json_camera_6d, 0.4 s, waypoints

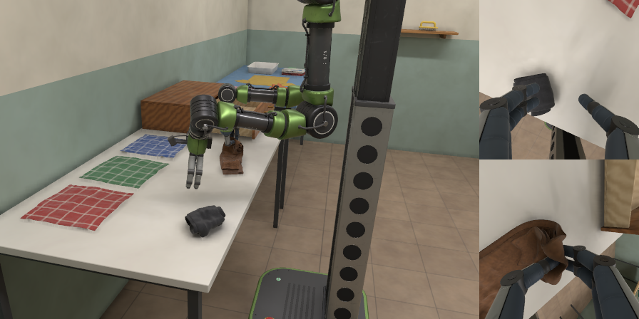R -28 -80 1740, 19 55 82, 32 -82 48, 0, tips 0 -6 140, 12 10 144, -12 9 144. L -143 56 1215, -17 92 34, -15 -37 92, 59, tips 0 39 146, 12 -38 147, -12 -38 146. Base. Camera 642, 3 -93 -37
{"right": {"position": [-0.028, -0.080, 1.740], "rotation": [-0.930, -0.167, 0.328, 0.316, -0.820, 0.477], "gripper": 0.000, "thumb": [0.000, -0.006, 0.140], "index": [0.012, 0.010, 0.144], "middle": [-0.012, 0.009, 0.144]}, "left": {"position": [-0.143, 0.056, 1.215], "rotation": [-0.974, -0.102, -0.203, -0.152, -0.369, 0.917], "gripper": 0.059, "thumb": [0.000, 0.039, 0.146], "index": [0.012, -0.038, 0.147], "middle": [-0.012, -0.038, 0.146]}, "base": [0.000, 0.000, 0.000]}

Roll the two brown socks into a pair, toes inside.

{"right": {"position": [-0.031, -0.082, 1.729], "rotation": [-0.955, -0.136, 0.265, 0.220, -0.922, 0.318], "gripper": 0.000, "thumb": [0.000, 0.012, 0.129], "index": [0.012, -0.009, 0.135], "middle": [-0.012, -0.008, 0.136]}, "left": {"position": [-0.143, 0.055, 1.215], "rotation": [-0.974, -0.102, -0.203, -0.152, -0.369, 0.917], "gripper": 0.059, "thumb": [0.000, 0.039, 0.146], "index": [0.012, -0.038, 0.147], "middle": [-0.012, -0.038, 0.146]}, "base": [0.000, 0.000, 0.000]}
